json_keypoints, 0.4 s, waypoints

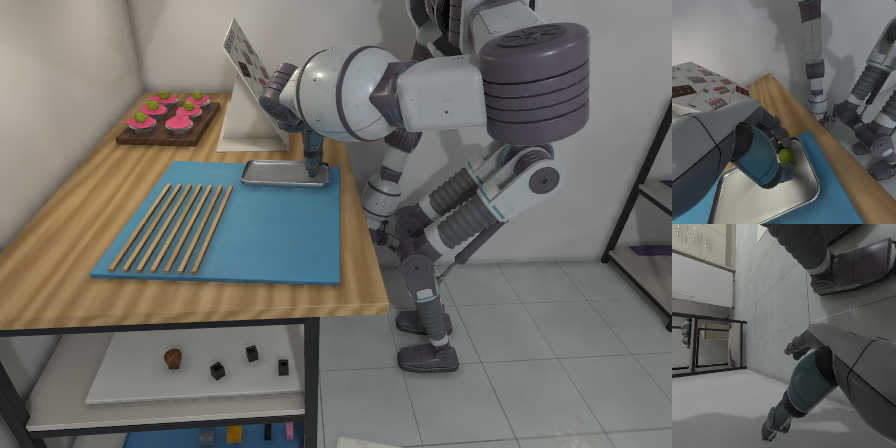R 5 -358 232, -80 -60 1, -47 62 -62, 119, tips 21 -14 152, 30 130 154, 6 130 155. L 418 273 856, -9 -12 -99, -5 99 -11, 27, tips 21 -35 153, 34 -82 154, 9 -82 154. Base. Camera 333 1229 1306, 2 -84 -54, -100 -5 3
{"right": {"points": [101.4, -285.6, 231.2, 38.3, -401.0, 275.2, -27.4, -314.3, 188.5], "thumb": [21.3, -13.6, 151.9], "index": [29.9, 129.6, 153.6], "middle": [5.8, 130.3, 154.5]}, "left": {"points": [428.6, 286.9, 975.1, 416.6, 296.0, 853.8, 418.9, 249.7, 859.0], "thumb": [21.2, -35.1, 152.7], "index": [33.8, -82.3, 154.4], "middle": [9.1, -82.0, 154.3]}, "base": [0.0, 0.0, 0.000]}

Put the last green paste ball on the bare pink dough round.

{"right": {"points": [101.6, -285.5, 231.4, 38.4, -400.9, 275.1, -27.1, -314.1, 188.5], "thumb": [21.2, -13.5, 151.9], "index": [30.0, 129.5, 153.6], "middle": [5.7, 130.2, 154.5]}, "left": {"points": [428.1, 286.6, 973.4, 416.5, 292.2, 852.4, 418.6, 252.8, 856.9], "thumb": [21.2, -38.2, 153.0], "index": [33.8, -78.1, 154.3], "middle": [9.1, -76.9, 154.5]}, "base": [0.0, -0.1, 0.000]}
